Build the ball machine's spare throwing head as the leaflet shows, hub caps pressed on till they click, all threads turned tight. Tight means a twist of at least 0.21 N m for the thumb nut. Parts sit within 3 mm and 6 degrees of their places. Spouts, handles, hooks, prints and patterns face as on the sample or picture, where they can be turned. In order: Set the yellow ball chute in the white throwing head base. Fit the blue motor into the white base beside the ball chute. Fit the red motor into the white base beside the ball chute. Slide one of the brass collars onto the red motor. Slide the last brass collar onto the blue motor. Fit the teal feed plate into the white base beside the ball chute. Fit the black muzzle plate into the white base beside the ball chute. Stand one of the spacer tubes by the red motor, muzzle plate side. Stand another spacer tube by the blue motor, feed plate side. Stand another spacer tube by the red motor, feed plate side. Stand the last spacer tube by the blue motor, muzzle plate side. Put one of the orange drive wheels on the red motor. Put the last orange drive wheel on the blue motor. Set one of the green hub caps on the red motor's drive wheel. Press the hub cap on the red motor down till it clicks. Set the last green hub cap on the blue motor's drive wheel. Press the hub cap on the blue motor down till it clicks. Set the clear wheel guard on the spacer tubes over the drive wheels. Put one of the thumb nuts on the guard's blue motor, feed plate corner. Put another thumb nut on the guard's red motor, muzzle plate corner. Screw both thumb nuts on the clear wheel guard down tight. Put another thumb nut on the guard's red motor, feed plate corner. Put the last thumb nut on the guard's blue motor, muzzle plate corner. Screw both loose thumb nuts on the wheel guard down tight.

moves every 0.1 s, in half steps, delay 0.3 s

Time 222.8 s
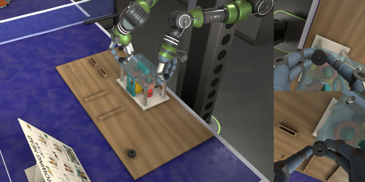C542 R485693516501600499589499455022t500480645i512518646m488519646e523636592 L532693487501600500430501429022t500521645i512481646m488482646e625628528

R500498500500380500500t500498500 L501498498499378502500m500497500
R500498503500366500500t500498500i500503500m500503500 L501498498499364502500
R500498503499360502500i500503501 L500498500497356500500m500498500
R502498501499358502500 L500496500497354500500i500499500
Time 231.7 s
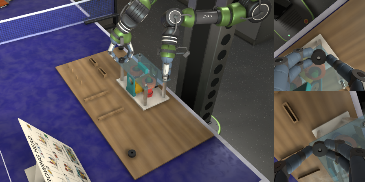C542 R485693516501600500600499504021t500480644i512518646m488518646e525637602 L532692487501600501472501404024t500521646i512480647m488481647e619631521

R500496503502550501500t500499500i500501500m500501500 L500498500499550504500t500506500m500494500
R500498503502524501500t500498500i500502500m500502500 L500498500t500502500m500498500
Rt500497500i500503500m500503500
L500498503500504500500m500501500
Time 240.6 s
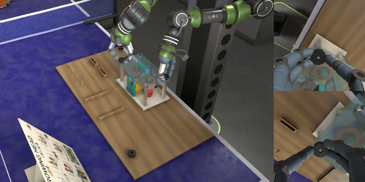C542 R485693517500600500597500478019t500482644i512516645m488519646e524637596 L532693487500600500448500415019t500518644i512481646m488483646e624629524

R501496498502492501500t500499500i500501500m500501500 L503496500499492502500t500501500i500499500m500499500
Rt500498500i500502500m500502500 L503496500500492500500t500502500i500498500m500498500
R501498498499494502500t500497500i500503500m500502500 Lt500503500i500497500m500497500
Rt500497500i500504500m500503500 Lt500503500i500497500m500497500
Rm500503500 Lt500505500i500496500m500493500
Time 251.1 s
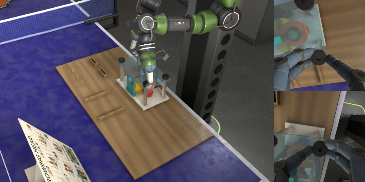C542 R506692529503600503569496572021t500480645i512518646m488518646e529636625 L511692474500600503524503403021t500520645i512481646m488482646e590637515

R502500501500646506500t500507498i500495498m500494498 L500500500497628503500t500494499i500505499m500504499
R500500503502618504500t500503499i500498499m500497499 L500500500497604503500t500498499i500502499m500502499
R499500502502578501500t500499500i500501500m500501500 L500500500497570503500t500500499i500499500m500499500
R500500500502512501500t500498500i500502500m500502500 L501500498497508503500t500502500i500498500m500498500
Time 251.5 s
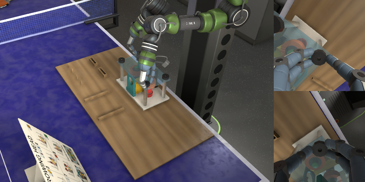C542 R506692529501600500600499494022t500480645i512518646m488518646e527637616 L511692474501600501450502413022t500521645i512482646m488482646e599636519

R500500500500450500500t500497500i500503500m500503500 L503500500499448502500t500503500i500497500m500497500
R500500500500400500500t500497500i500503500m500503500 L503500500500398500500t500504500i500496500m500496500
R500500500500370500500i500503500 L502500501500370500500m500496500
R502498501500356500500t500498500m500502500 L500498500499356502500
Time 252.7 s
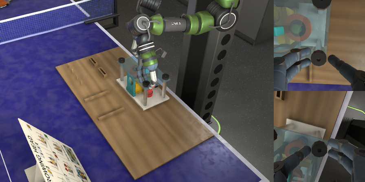C542 R506692529501600501554498584030t500476646i512524647m488523647e530636627 L512692474499600500555501417030t500524645i512477646m488477646e586638514

R502500501500614500500t500504499i500498499m500497499 L502498501500614500500t500483494i500513496m500513496
R500498503499634502500t500507498i500496499m500495499 L502498501500634500500t500480492i500516494m500515495
R499498502497642503500 L500498500500644500500t500482493
R500498503499646504500t500508498i500496499m500495499 L502498501499646502500i500515495
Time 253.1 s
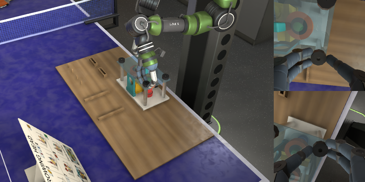C542 R506692529500600501554499584024t500479645i512520647m488520647e530635628 L511692474500600500555500416024t500521645i512479646m488480646e584638514

R500498503500646503500 L500498503497646503500t500484494i500514496m500512496
R502498501500640503500t500506498i500497499m500496499 L500498503497640503500t500488496i500511497m500509497
R502498501502610501500t500502499i500499499m500498499 L502496501497610503500t500495499i500504499m500504499
R502496501502568501500t500499500i500501500m500501500 L500496500497570503500t500500499i500499500m500499500
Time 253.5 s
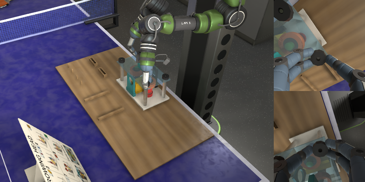C542 R506692529501600500596499526022t500480645i512519646m488519646e527637620 L511692474501600502485502401021t500519644i512481646m488482645e595637517

R500498500502500501500t500498500i500502500m500502500 L503498500497502503500t500501500i500498500m500498500
R500498500500438500500t500497500i500503500m500503500 L503498500499440502500t500502500i500497500m500497500
R501498498500392500500t500496500i500504500m500504500 L503498500499392502500t500502500m500497500
R502498501500368500500 L503498500499368502500i500498500
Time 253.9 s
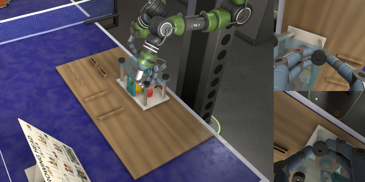C542 R506692529500600500592500462024t500479645i512520646m488520647e527638609 L511692474501600500428501431024t500521644i512480646m488481646e602636521

R502498501500358500500m500503500 L500498500497356500500
R502498501499356502500t500498500i500502500 L500498500497354500500
R500498500497358500500 L500496500497356500500t500501500i500498500m500498500
R501498498496362502500t500501500i500500501m500499500 L500498500498360499500t500502501i500501500m500499501
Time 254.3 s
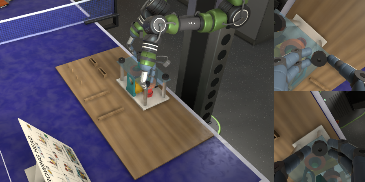C542 R506692529501600501599499515032t500475645i512524646m488524647e527637616 L512692474500600501473501404029t500523644i512478646m488478646e599636519

R500498497496386502500t500505500i500496500m500495500 L502496501498384499500t500497501i500504500m500504501
R500498497496420502500i500495500 L503498500498418499500t500497501m500504500
R498498499496480502500t500501500i500499500m500499500 L503498500500478500500t500501500i500501500m500501500
R500498503499542502500t500509497i500493498m500493498 L502500501500542500500t500494498i500505498m500505498
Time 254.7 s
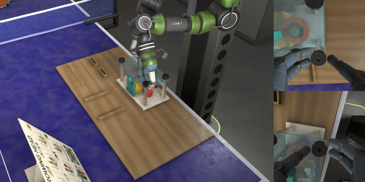C542 R506692529501600502561498579033t500475645i512525647m488525647e529636626 L512692474499600500547501412031t500524645i512477646m488476646e588638515

R502498504500592500500t500502499i500498499m500498499 L500498500500594500500t500493497i500506498m500506498
R502498501500624500500t500509497i500493498m500493498 L500498500500624500500t500491497i500508498m500508498
R499498502499638502500t500515494i500490497m500489496 L500498500500638500500t500489496i500509497m500508497
R499498502500644503500t500520492i500488496m500487496 L502498501500644500500t500488496i500511497m500509497
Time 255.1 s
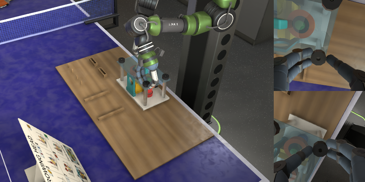C542 R506692529500600500553499585023t500480645i512520646m488520646e531635629 L511692474499600500556500417024t500521645i512480646m488480646e584638513

R499498502500646503500t500518493 L502498501499646502500t500487495i500512496m500510497
R502496501500644503500t500517494 L502496501497646503500t500485494i500513495m500511496
R502496501500630503500t500510497i500493498m500493498 L502496501497630503500t500491497i500508498m500507498
R502496501500596503500t500501500i500499500m500498500 L500496500496596505500t500498500i500501500m500501500
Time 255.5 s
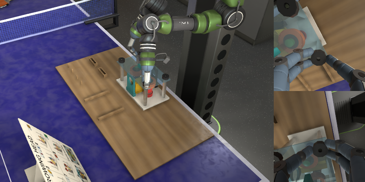C542 R506693529501600500596499529020t500481644i512518645m488519646e528637622 L511692474501600502487502401022t500520644i512481646m488481646e594637517

R502496501502560501500t500499500i500501500m500501500 L500496500497558503500t500501500i500498500m500498500
Rt500498500i500502500m500502500 L500496500497528503500t500502500i500497500m500497500
Rt500497499i500503499m500503499 L500498500499512502500t500503500i500497500m500497500
hold
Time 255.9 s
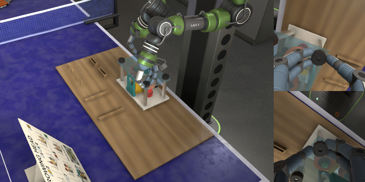C542 R506692529500600499593500464023t500480645i512519646m488520646e527638610 L511692474501600500429501429023t500521645i512480646m488481646e602636521

Ri500502500 Lt500501500
Rt500499501i500502501m500502501
Rt500498501i500502501m500502501
Rt500498501i500502501m500502501 Li500499500m500499500
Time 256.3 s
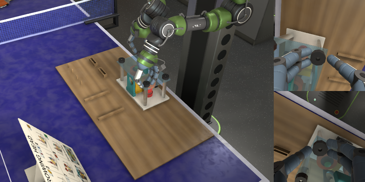C542 R506692529500600500590500457029t500477644i512522645m488523645e527638608 L511692473500600500424500435029t500524645i512477646m488477646e602636522

Lt500501500i500498500m500498500
Rm500501500 L503498503t500502501
Rt500499500i500501500 Lt500502501m500498500
hold
Lt500501500
hold
L500500503t500501500
hold
R502500501499498502500 L500500503500498500500
R502500501500468500500 L502498501500468500500
R502500501500428500500 L502500501500430500500
R502500501500392500500 L502498501500392500500
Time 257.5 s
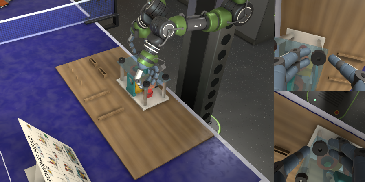C542 R506692529500600500590500457034t500474645i512525647m488525646e527638607 L511692474500600500424500435035t500526645i512475646m488475646e603636522

R502498501499370502500 L502498501500370500500
R502498501499360502500 L500496500499358502500
R502498501499356502500 L501496498497354500500
R500498500499358502500 L501498498497354500500
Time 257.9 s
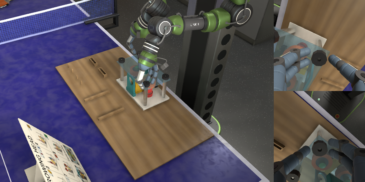C542 R506692529501600500597500476034t500474645i512525647m488525646e527638612 L511692474500600500438501422035t500526645i512475646m488475646e601636520

R500498500497362500500 L501498498498358499500
R500496497496380502500t500504500i500495500m500495500 L502498501498378499500t500495500i500505500m500504500
R500496497496414502500 L503498500498412499500
R498496499496466502500t500504500i500495500m500495500 L502498501498466499500t500495500i500505500m500504500
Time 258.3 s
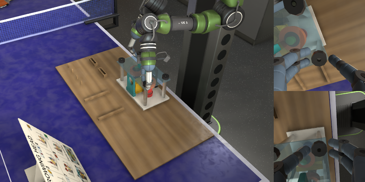C542 R506692529501600502582499557034t500474645i512525647m488525646e528636624 L512692474499600501518501402035t500526645i512475646m488475646e591637516

R500498500499530502500i500498500m500498500 L502498501500530500500i500501500m500501500
R500500503500582500500t500510497i500492498m500492498 L500498500500584500500t500490497i500507498m500507498
R502500501500616500500t500517493i500486495m500486495 L500500500501618498500t500486495i500511497m500510497
R500500503499634502500 L500498500500636500500
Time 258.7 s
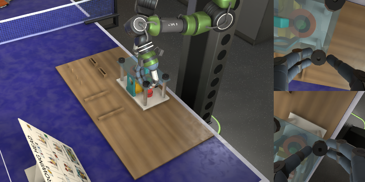C542 R506692529500600501544499590027t500477645i512521647m488521646e531635629 L512692474499600500565500424027t500522645i512479646m488478646e583638513

R499498502499642502500t500516494i500489496m500489496 L499498502500642500500m500508498
R500498503500646503500t500514495i500490497m500490497 L500498503499644502500t500489496
R500498503500646503500 L500498503497646503500
R500496503500634503500t500509497i500494498m500494498 L500498503497634503500t500493498i500505499m500505499
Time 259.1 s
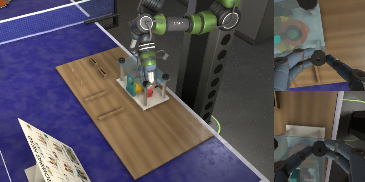C542 R506692529501600501581499559021t500480644i512518646m488518646e529636625 L511692474500600501520501402021t500519645i512481646m488481646e590637515

R500496503500602503500t500502499i500498499m500498499 L499498502496600505500t500498500i500501500m500501500
R500498503502552501500t500499500i500501500m500501500 L499498502497550503500t500501500i500499500m500499500
R502498501502484501500t500498500i500502500m500502500 L502498501499482502500t500502500i500497500m500497500
R500498500502424501500t500497500i500503500m500503500 L502498501500424500500t500503500i500497500m500496500
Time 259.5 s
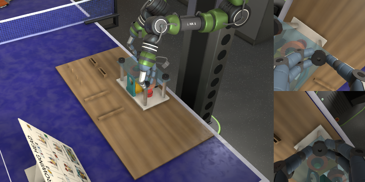C542 R506692529501600500599499486021t500480644i512518646m488518646e527637613 L511692474501600501446502416021t500520645i512482646m488482646e600636520

R500498500500384500500 L502498501500384500500t500503500i500496500m500496500
R500498500500366500500i500503500m500502500 L500498500499364502500m500498500
R502498501500358500500i500503500m500503500 L501498498497356500500
R502498501499356502500t500499501i500503500 L501498498497354500500t500501500i500498500
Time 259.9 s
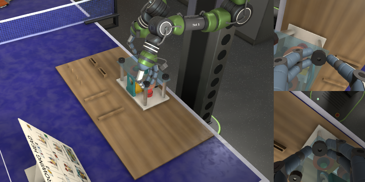C542 R506692529500600500596500471026t500477644i512520646m488520646e527638611 L511692474500600500434500425026t500522645i512480647m488479646e601636521

R502498501497358500500t500498501 L500496500497356500500t500502500m500499500
R500498500496366502500t500502501i500496500m500496500 L502496501497364500500t500496500i500504500m500503500
R500498497496398502500t500504500 L502496501498396499500i500505500m500504500
Rt500505500 Li500505500
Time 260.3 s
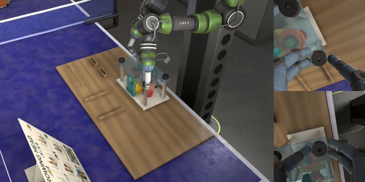C542 R506692529501600502587498549032t500475645i512524646m488524646e528636623 L512692474500600501509501400032t500525645i512476647m488476646e593637516

R500498500497504500500t500504499 L502498501501504498500t500497499i500503499
R500498503499562502500t500511496i500492498m500492498 L502500501501562498500t500491497i500506498m500506499
R500498503500606500500t500518492i500485495m500485495 L502500501500608500500i500506498m500506498
R500498503499630502500t500518492 L500498500500630500500i500506498
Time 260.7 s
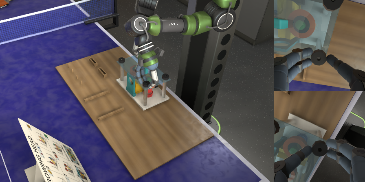C542 R506692529500600501544499590026t500478645i512521646m488521646e531635629 L512692474499600500565500424025t500522645i512479647m488480646e583638513

R500498503499640502500t500517494 L500498500499642502500t500491497i500506498
R500498503497644503500t500516494i500489496m500489496 L502498501499646502500t500490496i500507497m500506498
R500496503500646503500t500515495i500490497m500490497 L500498503497646503500t500489496i500508497m500507498
R500496503500644503500t500512496i500492497m500492497 L500498503497644503500t500490497m500506498
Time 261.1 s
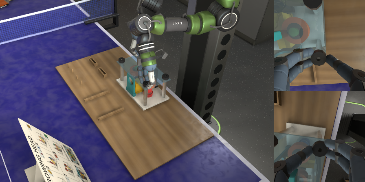C542 R506692529501600501576498565021t500480644i512518646m488518646e529636626 L511692474500600501528501404022t500520645i512481646m488481646e589638515

R500496503503618503500t500505499i500496499m500496499 L499496502497616503500t500496499i500503500m500502500
R500496503503578503500t500499500i500501500m500501500 L500496500497576503500t500501500i500499500m500499500
R502498501502510501500t500498500i500501500m500502500 L502496501497510503500t500502500i500498500m500498500
R502498501500446500500t500497500i500503500m500502500 L502498501499446502500t500503500i500497500m500497500
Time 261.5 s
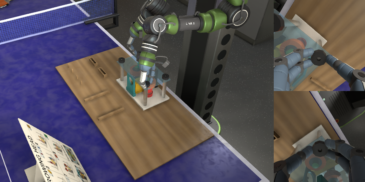C542 R506692529501600499600499493021t500480644i512518646m488518646e527637615 L511693474501600501452502412022t500520644i512481645m488482645e600636519

R500498500500396500500t500497500m500502500 L502498501499396502500i500497500m500497500
R500498500500370500500 L502498501499370502500
R500498500499360502500i500502500m500503500 L501498498497358500500t500501500
R502500501499358502500t500499500i500503500m500503500 L501496498497354500500
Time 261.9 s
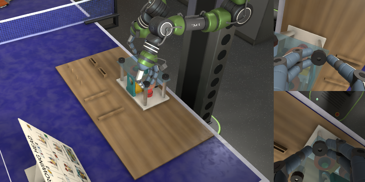C542 R506692529500600500596500472026t500477645i512521646m488520646e527638610 L511692474500600500435501424026t500523645i512479646m488480646e602636521

R502498501499358502500m500503500 L501496498497356500500i500499500m500499500
R501498498497360500500t500499501i500500501m500500501 L500496500498358499500t500501501m500499501
R500496497496384502500t500503501i500496501m500496501 L502498501498382499500t500497501i500504501m500504501
R500496497496418502500m500495500 L502498501498416499500
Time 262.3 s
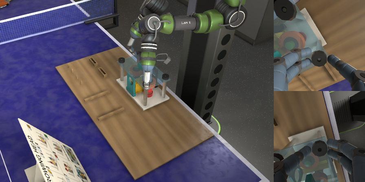C542 R506692529501600501594499533030t500475645i512523646m488523646e528637622 L512693474500600501491501400030t500524645i512477646m488478646e594637517

R498498499496478502500t500501500i500499500m500499500 L502498501500476500500t500498500i500501500m500501500
R500500503499540502500t500508497i500493498m500493498 L502500501501540498500t500492497i500506498m500506498
R500500503500592500500t500503499i500497499m500497499 L502498501501592498500t500489496i500508497m500509497
R502498501499622502500t500508498i500493498m500493498 L502498501500624500500t500488496i500508497m500509497
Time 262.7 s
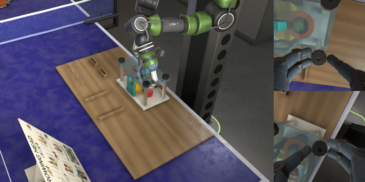C542 R506692529500600501546499589028t500477646i512521647m488521647e531635629 L512692474499600499563500422027t500523646i512479647m488479647e583638513

R500498500499636502500t500514495i500491497m500490497 L500498500500638500500t500488496i500509497m500509497
R499498502497642503500i500491497 L502498501499644502500t500488496
R500498503499646502500t500512496 L502498501499646502500i500508498
R500496503500646503500t500511497i500493498m500492498 L500498503497648503500m500508498
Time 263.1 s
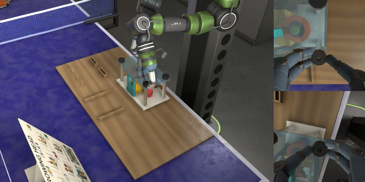C542 R506692529501600501572498570023t500479645i512518646m488519646e529636626 L511692474500600501535501406022t500520645i512481646m488482646e588638515

R502496501500630503500t500506498i500496499m500496499 L499496502497630503500t500493498i500504499m500504499
R502496501500594503500t500501500i500499500m500499500 L500496500496596505500t500499500i500500499m500501500
R502498501502556501500t500499500i500501500m500501500 L500496500497558503500t500501500i500498500m500499500
Rt500497500i500502500m500502500 L500498500497528503500t500503500i500498500m500497500
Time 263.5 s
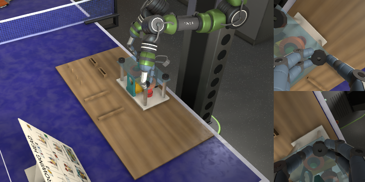C542 R506692529501600500600499500021t500480645i512518646m488518646e527637616 L511692474501600501460502409022t500520645i512481646m488482646e599636519

Rt500497500i500504500m500503500 Lt500504500i500497500m500496500
R500498500t500497500 L502498501t500503500
Rt500499500i500503500m500503500 Lt500501500
Rt500499500i500503500m500503500 Lt500501500i500499500m500498500
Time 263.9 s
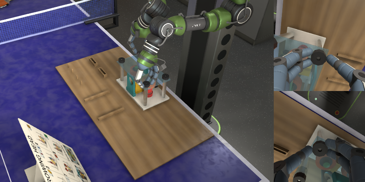C542 R506692529500600500592500461024t500478645i512519646m488520647e527638609 L511692474500600500426500432025t500522645i512479646m488480647e602636522

Rt500499500 Li500499500m500498500
R500500503500482500500t500498500i500502500 L502500501500482500500t500501500i500498500
R502500501500444500500m500501500 L503500503501442498500
R502500501500404500500 L503500503501404498500t500501500
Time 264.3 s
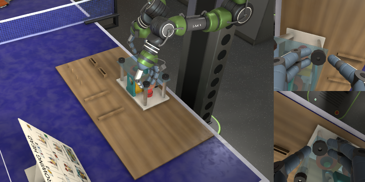C542 R506692529500600500591500459031t500475645i512523646m488524647e527638608 L511692474500600500425499434032t500525645i512477646m488477647e603636522

R502500501500376500500 L502498501500374500500
R502498501499362502500 L500498500497362500500
R502498501499358502500 L498496499497356500500
R502498501497358500500 L500496500497354500500
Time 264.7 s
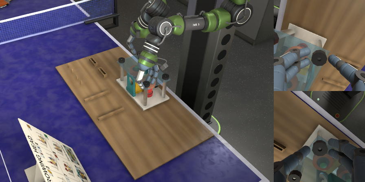C542 R506692529501600500598500480034t500474645i512525647m488525647e527638611 L512692474501600501441501419034t500526645i512475646m488475647e601636521

R500498500497360500500 L500496500497356500500
R500498500496372502500t500504500i500495500m500495500 L501498498498368499500t500496500i500504500m500505500
R498498499496404502500 L503498500498402499500
R498496499496450502500t500504500i500495500m500495500 L503498500498450499500t500496500m500505500
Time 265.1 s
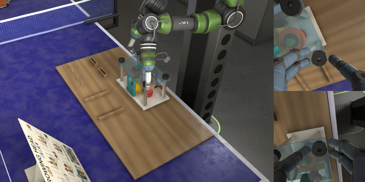C542 R506692529501600501590499544035t500474645i512525647m488525647e528636623 L512692474500600501502501400035t500526645i512475646m488475647e592637516

R500498500499516502500t500501500i500499500m500499500 L502498501500516500500t500499500i500500501m500501500
R502498501499572502500t500508498i500494498m500493498 L502498501500574500500t500491498i500506499m500507498
R502500501500612500500t500515495i500488496m500487496 L502500501500614500500t500484494i500512496m500513495
R499498502499632502500t500512496i500491497m500490497 L502500501500634500500t500490497i500508498m500508498
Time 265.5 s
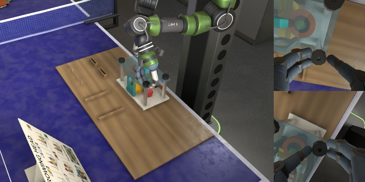C542 R506692529500600501543499590026t500477645i512521647m488521647e531635629 L512692474500600500565500424027t500523645i512478646m488479647e583638513

R499498502499642502500t500512496 L500498500498642499500i500505499m500507498
R499498502499646504500t500513496 L502498501497646500500t500491497m500508498
R500498503500646503500 L500498503499646502500t500490496i500506498
R500498503500640503500t500509497i500494499m500493498 L500498503499640502500t500492497m500507498
